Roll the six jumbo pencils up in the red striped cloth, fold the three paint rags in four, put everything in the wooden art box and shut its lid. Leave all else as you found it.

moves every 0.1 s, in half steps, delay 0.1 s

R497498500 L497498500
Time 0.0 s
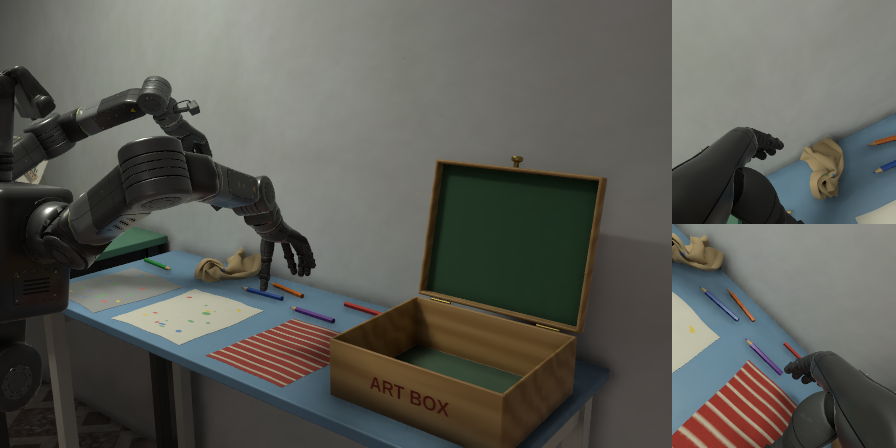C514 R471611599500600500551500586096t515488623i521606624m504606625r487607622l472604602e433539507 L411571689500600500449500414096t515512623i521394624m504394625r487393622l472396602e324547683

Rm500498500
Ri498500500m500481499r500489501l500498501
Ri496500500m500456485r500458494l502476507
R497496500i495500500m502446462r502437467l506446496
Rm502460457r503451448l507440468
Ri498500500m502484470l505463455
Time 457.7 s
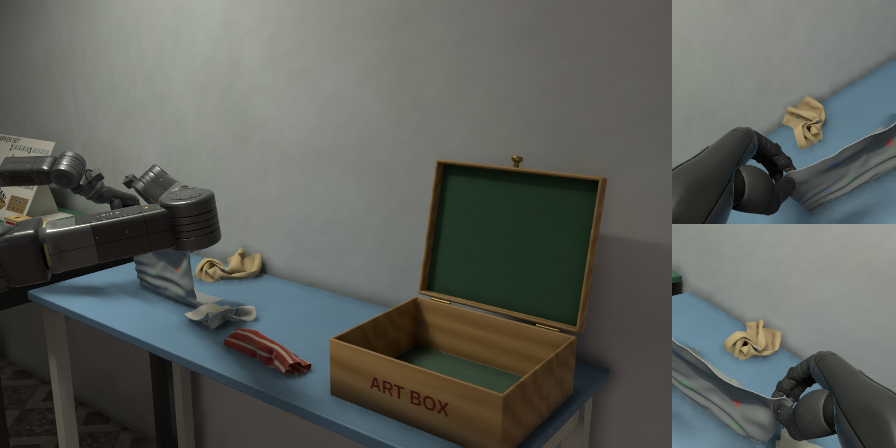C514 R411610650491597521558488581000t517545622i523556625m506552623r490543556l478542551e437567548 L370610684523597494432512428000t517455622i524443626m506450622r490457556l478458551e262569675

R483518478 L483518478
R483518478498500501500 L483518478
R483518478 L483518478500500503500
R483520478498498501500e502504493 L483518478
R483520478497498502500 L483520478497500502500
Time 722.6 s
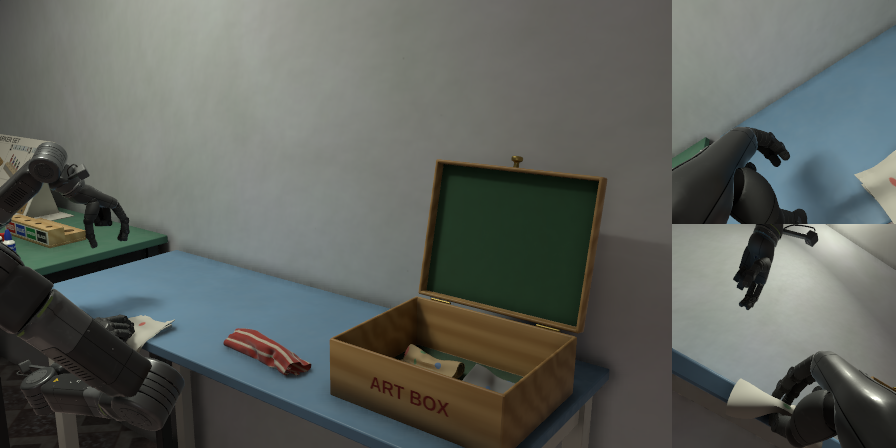C514 R384647609546535582522406527008t516534625i524556626m506558626r490540567l479539560e421635521 L366603649510599491436500423060t515491624i524416625m506416625r490460566l478461560e282600650

R500494500502500499500t499505500i500493499m500493499
Rt500506499i500493498m500493499
Rt500508499m500492498
Rt500508497i498495498m499494497r500500499
Rt501517494i496492497m498490494r500500497l500500498
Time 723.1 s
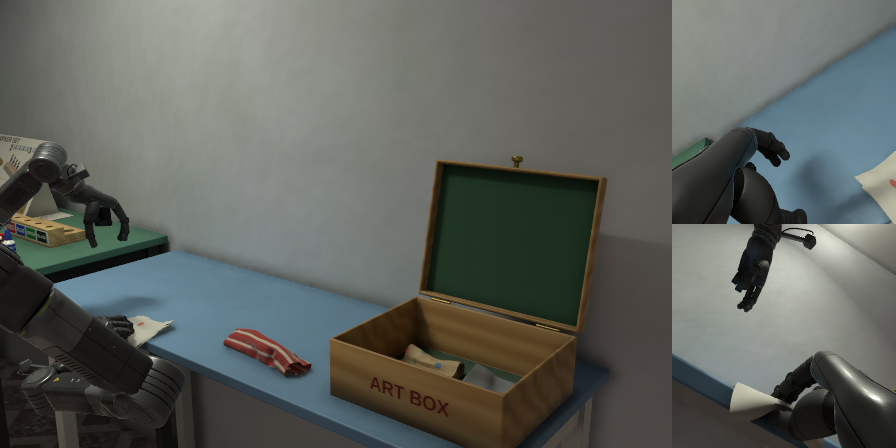C514 R384646609546533582522406526002t515535626i525551626m507554628r490540567l479539560e421635521 L366603649511599491436500423060t515491624i524416625m506416625r490460566l478461560e282600650

Rt502525490i495487495m498486492l500500497
Rt503526490i496486495m498485492r500500497
Rr500500497l501500497
Rr500500497
Rr500500497l501501498
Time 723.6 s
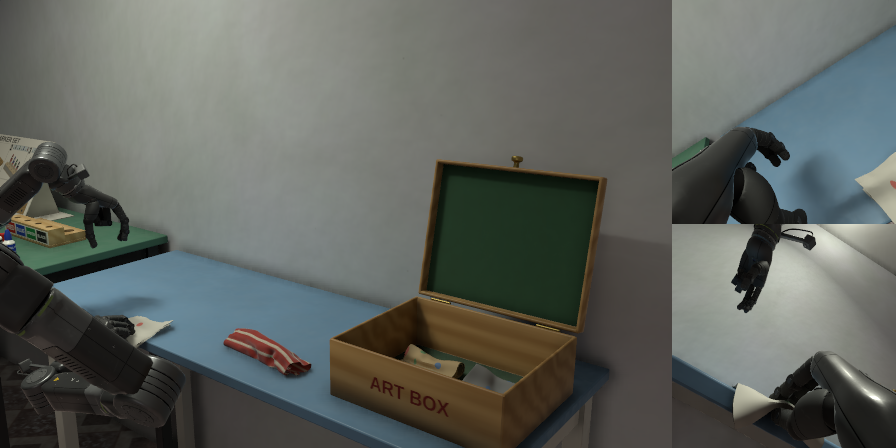C514 R384646609546533582522406526000t514539625i526551626m501552626r490540562l479539556e421635521 L366603649511599491436500423060t515491624i524416625m506416625r490460566l478461560e282600650

Rr500500497l500500498
Rl500500498
R502496499497500502500r500501497l500500498
R502488499494500505500
R504476499487500510500l500501499
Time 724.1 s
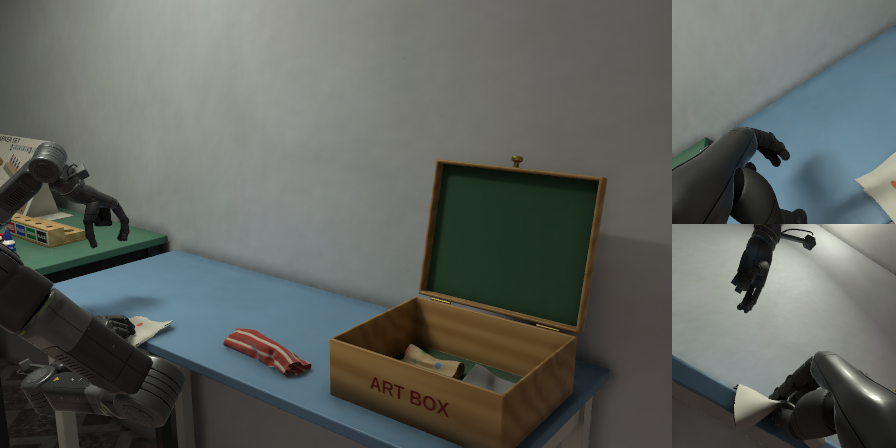C514 R384645609546534582522406526000t513539624i526550626m501551626r491540558l479539553e421635521 L366603649510599491436500423060t515491624i524416625m506416625r490460566l478461560e282600650

R504466499482500516500r499501499
R504460502479500519500l500501499
R504458502478500520500r500501499l500501499e517480509
R505458504476500521500r500502499
R508458504474500522500l500501500
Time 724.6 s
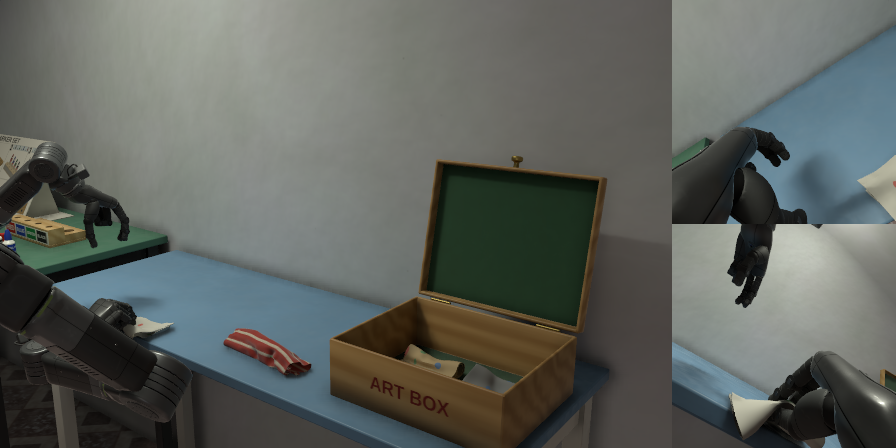C514 R385638610539554575535416542000t513539624i526550626m501550626r490542556l478541551e425631522 L366603649511599491436500423060t515491624i524416625m506416625r490460566l478461560e282600650

R508460507473500521500
R509460505475500520500
R509460505476500521500e512474526
R511460507476500521500
R512460509474500522500
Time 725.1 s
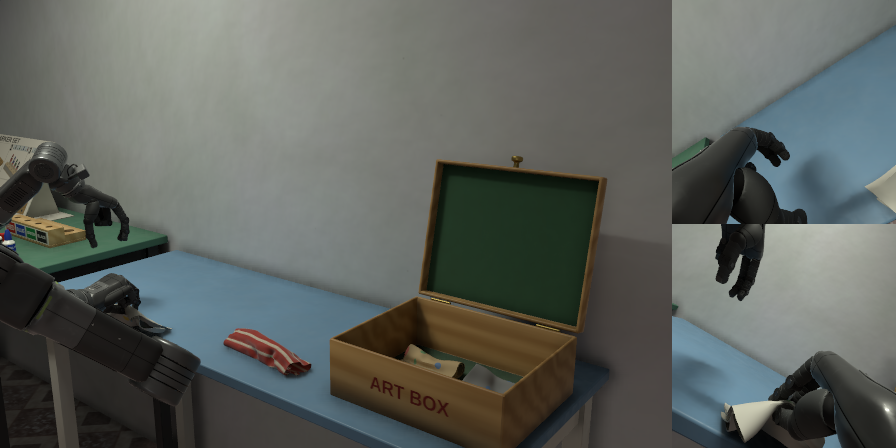C514 R386630611529573562548433557000t513539624i526550626m501550626r490543556l478542551e427627526 L366603649511599491436500423060t515491624i524416625m506416625r490460566l478461560e282600650

R512462509474500522500
R513462507474500522500
R513462507475500520500
R513460507478500517500e506468531
R512460506481500515500e507468528
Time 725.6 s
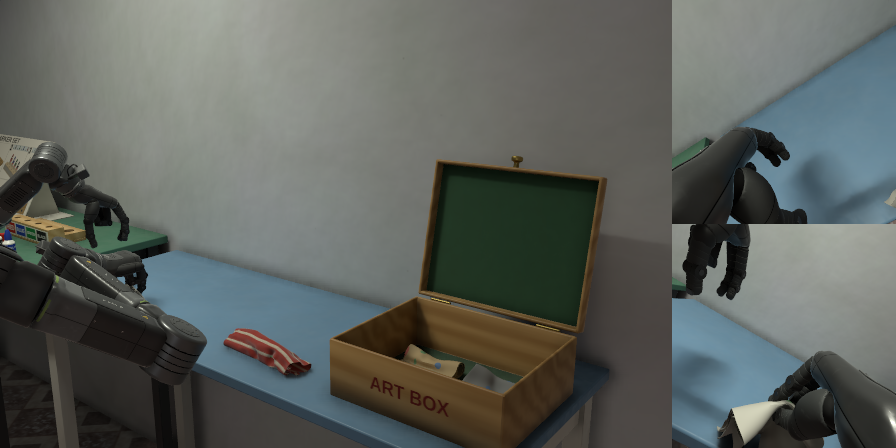C514 R389622613513589543558458570000t513539624i526549625m502550626r490543556l478542551e428620533 L366603649510599491436500423060t515491624i524416625m506416625r490460566l478461560e282600650

R509460505487500513500e504472525
R509462505490500510500
R509460505491500507500
R509462505491500507500
R509460505491500507500
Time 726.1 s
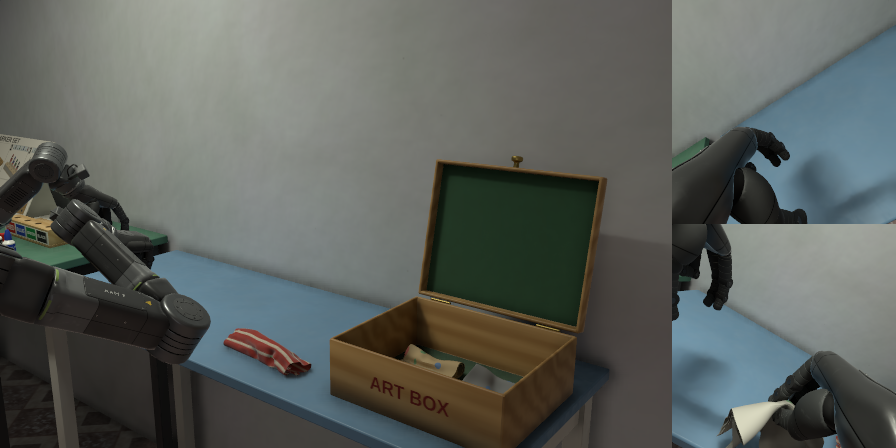C514 R391611614503595531562474574000t513539624i525549625m502550626r490543556l478542551e429612541 L366603649510599491436500423060t515491624i524416625m506416625r490460566l478461560e282600650

R511462504491500507500e509464518
R509460505492500506500e518448514
R511460504492500506500e522440508
R509458505492500509500e521440507
R508460504492500509500e518442504
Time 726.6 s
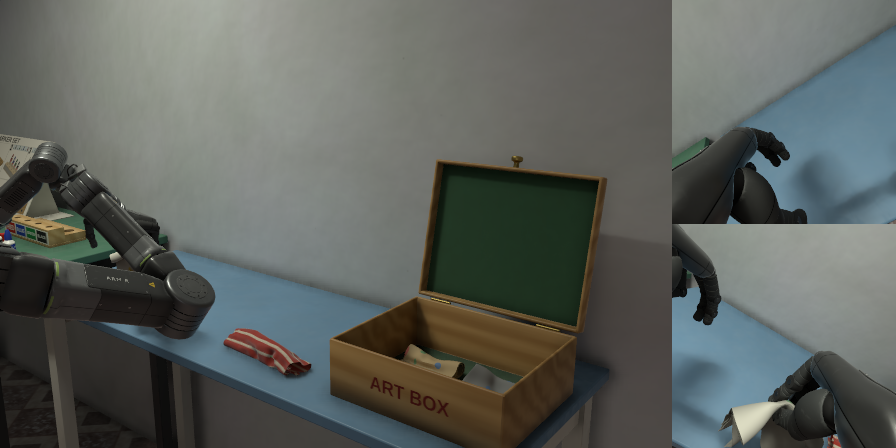C514 R393603616498597524563482576000t513539624i525549625m502550626r490543556l478542551e432603544 L366603649511599491436500423060t515491624i524416625m506416625r490460566l478461560e282600650

R509460505491500507500e517442502
R511460504492500506500e516440501
R511460504492500506500e514442499
R511460504492500509500e510442497
R508462504493500508500e506448498
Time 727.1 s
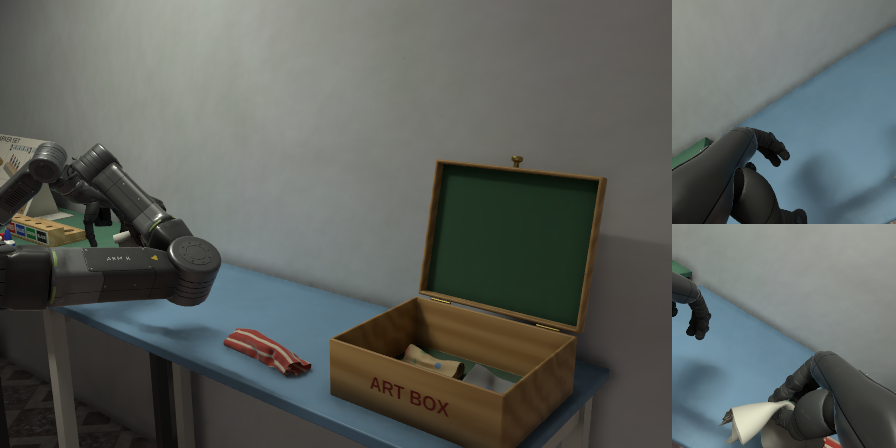C514 R396594617492598517564492577000t513539624i525549625m502550625r490543556l478542551e435588545 L366603649510599491436500423060t515491624i524416625m506416625r490460566l478461560e282600650

R508468504492500506500e504458499
R507476502e503468500
R504480502497500502500e503474498
R502488499500500503500e502484496
hold
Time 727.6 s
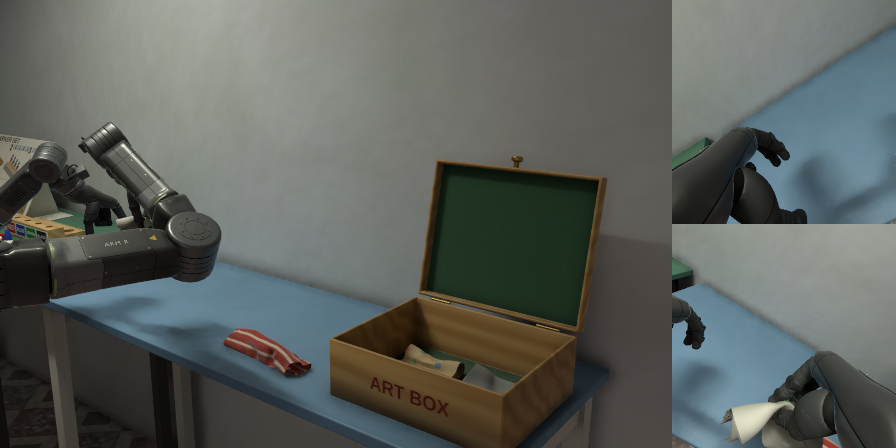C514 R397587619487598511564500577000t513539625i525549625m502550625r490543556l478542551e437577545 L366603649510599491436500423060t515491624i524416625m506416625r490460566l478461560e282600650

hold
R500498497
hold
hold
hold
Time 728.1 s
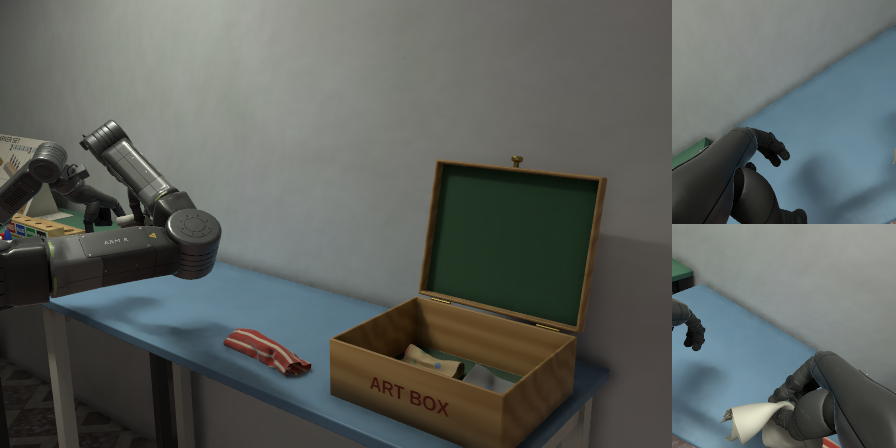C514 R397586619486598511564500577000t513539625i525549625m502550625r490543556l478542551e437577544 L366603649510599491436500423060t515491624i524416625m506416625r490460566l478461560e282600650

hold
hold
hold
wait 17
B500499500
B500494500
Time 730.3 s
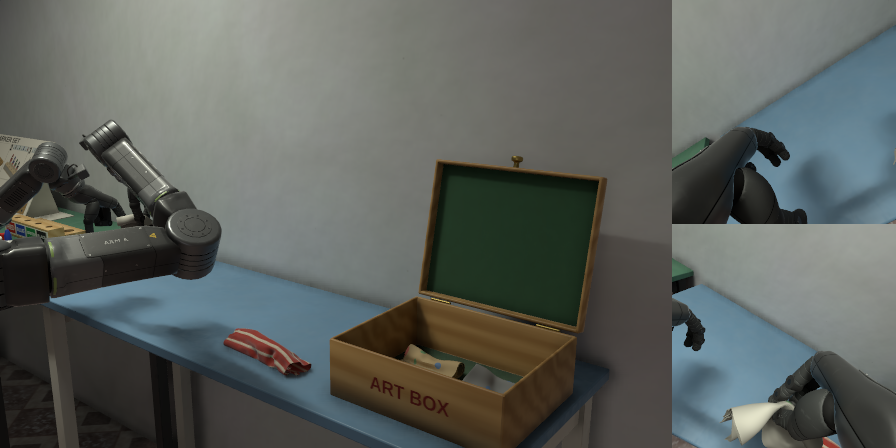C514 R397586619486598511564500577000t513539625i525549625m502550625r490543556l478542551e437577544 L366603649510599491436500423060t515491624i524416625m506416625r490460566l478461560e282600650

B500487500
R502498493500500500500 B500480500
B501473500
B501466499
B501460499
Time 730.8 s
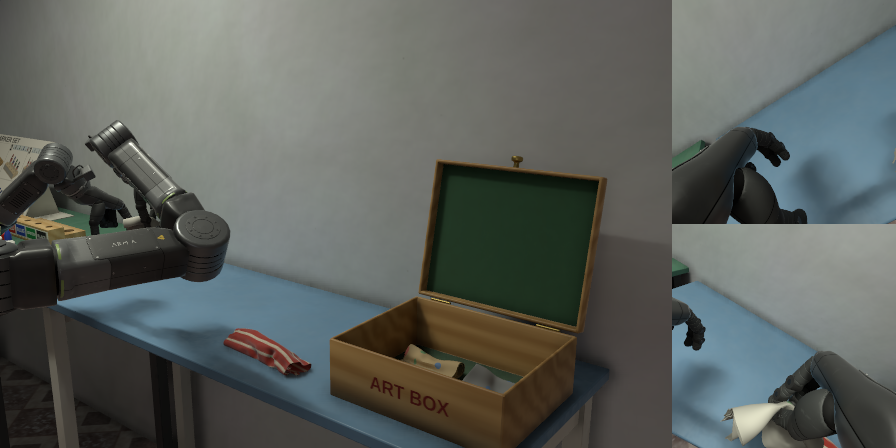C514 R403586614487598511564500577000t513539625i525549625m502550625r490543556l478542551e443577539 L372603645511599491436500423060t515491624i524416625m506416625r490460566l478461560e288600646

B501455500
B501448500
B501443500
B501439499
B501435499
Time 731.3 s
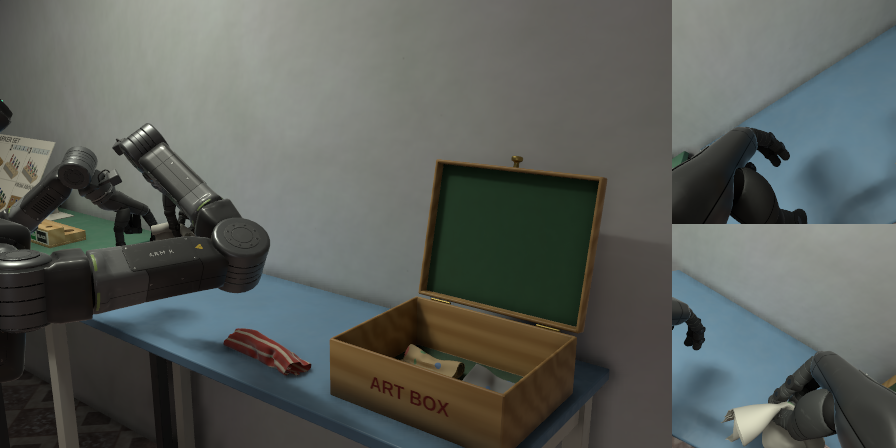C514 R423586598487598511564500577000t513539625i525549625m502550625r490543556l478542551e462577524 L391603629511599491436500423060t515491624i524416625m506416625r490460566l478461560e307600630

B501431499
B501429500
B502427500
B502426499
B501424499
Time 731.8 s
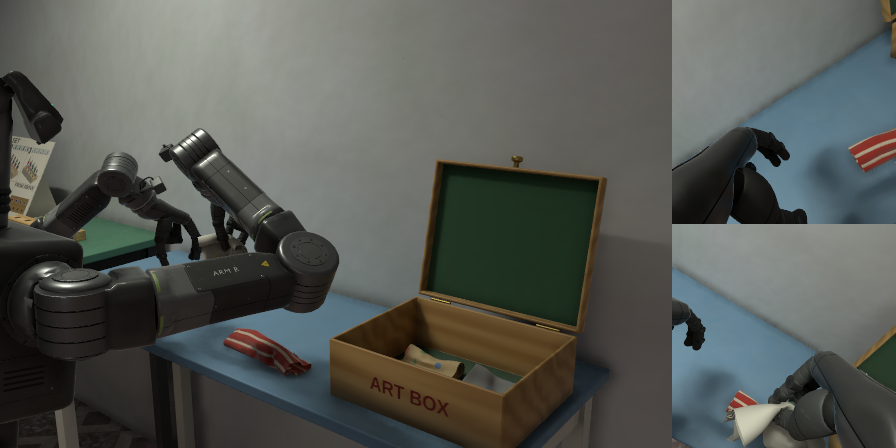C514 R454586573487598511564500577000t513539625i525549625m502550625r490543556l478542551e496577497 L423603604511599491436500423060t515491624i524416625m506416625r490460566l478461560e342600603

B501424499
B501424500
B502426499
B502429499
B502431499
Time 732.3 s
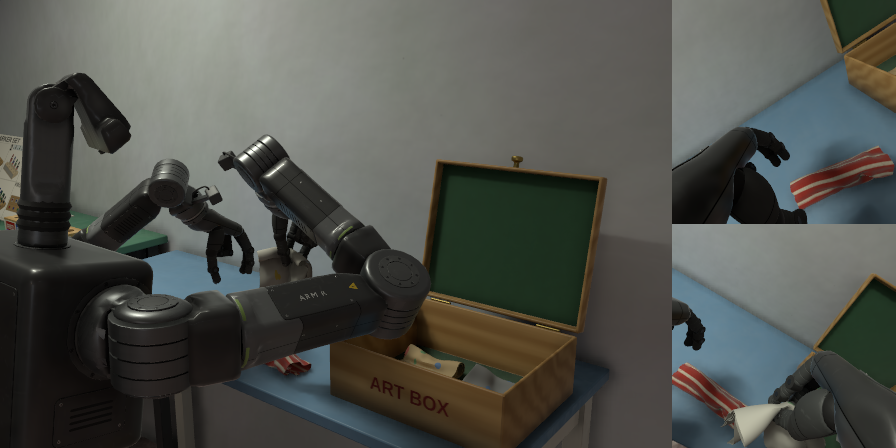C514 R485586548487598511564500577000t513539625i525549625m502550625r490543556l478542551e527577472 L454603579510599491436500423060t515491624i524416625m506416625r490460566l478461560e373600579

B501434500
B501438500
B501443500
R497496500 B501448499
B501454499
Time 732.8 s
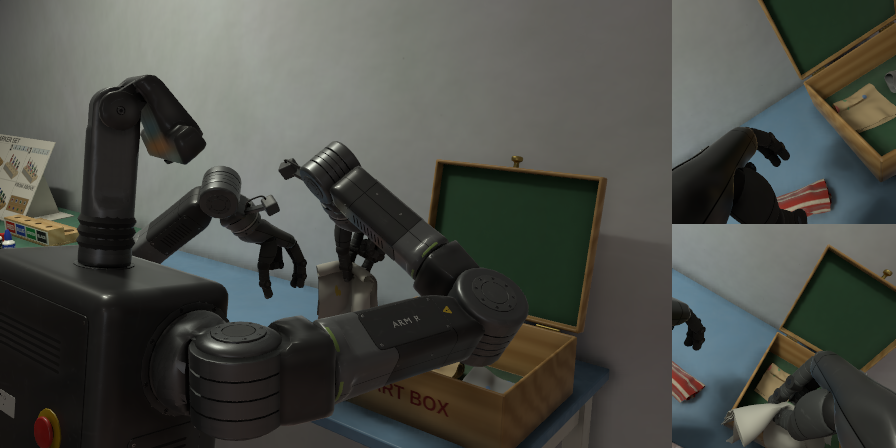C514 R511586528486598511564500577000t513539625i525549625m502550625r490543556l478542551e551577452 L479603559510599491436500424060t515491624i524416625m506416625r490460566l478461560e397600559

B501459500
B500466500
B500472500
B500479500
B501486500
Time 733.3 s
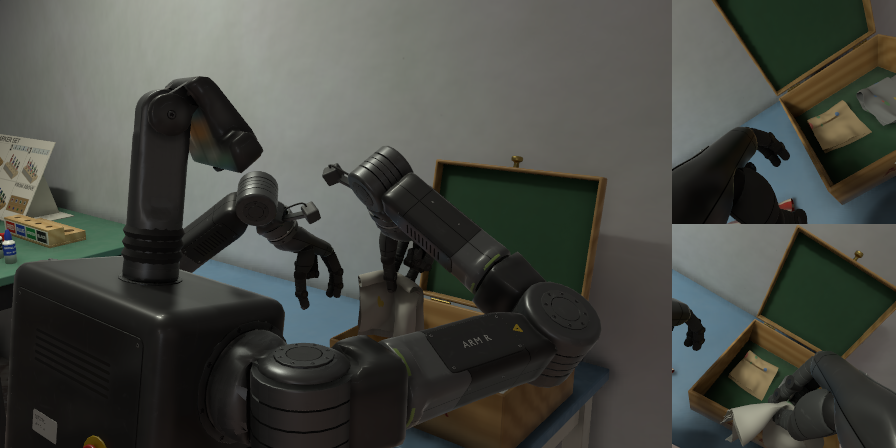C514 R524586517486598511564500577000t513539625i525549625m502550625r490543556l478542551e563577442 L493603548510599491435500424060t515491624i524416625m506416625r490460566l478461560e409600550

hold
hold
hold
hold
hold
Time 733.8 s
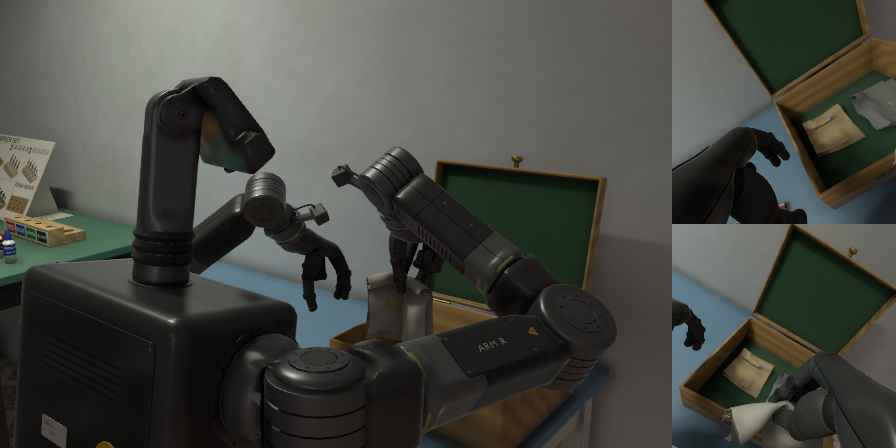C514 R527586515487598511564500577000t513539625i525549625m502550625r490543556l478542551e566577441 L495603546510599491435500424060t515491624i524416625m506416625r490460566l478461560e412600548

hold
L500498497
hold
hold
hold
